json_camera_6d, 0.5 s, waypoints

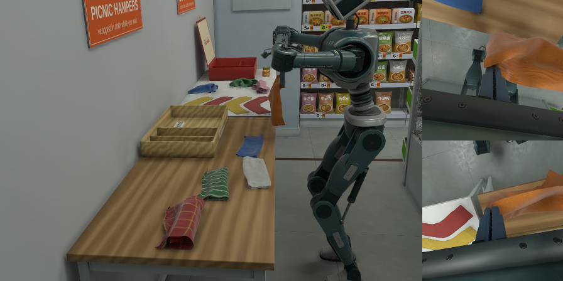R 356 -331 2246, 5 94 33, -14 33 -93, 2. L 332 -269 2081, 4 94 33, 13 -33 93, 2. Base. Camera 706, -4 -94 -34
{"right": {"position": [0.356, -0.331, 2.246], "rotation": [0.989, 0.000, -0.149, -0.141, 0.333, -0.933], "gripper": 0.002}, "left": {"position": [0.332, -0.269, 2.081], "rotation": [-0.990, -0.007, 0.141, 0.135, -0.334, 0.933], "gripper": 0.002}, "base": [0.000, 0.000, 0.000]}

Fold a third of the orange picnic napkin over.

{"right": {"position": [0.356, -0.331, 2.246], "rotation": [0.989, 0.000, -0.148, -0.140, 0.333, -0.933], "gripper": 0.001}, "left": {"position": [0.331, -0.270, 2.081], "rotation": [-0.990, -0.007, 0.140, 0.134, -0.334, 0.933], "gripper": 0.000}, "base": [0.000, 0.000, 0.000]}
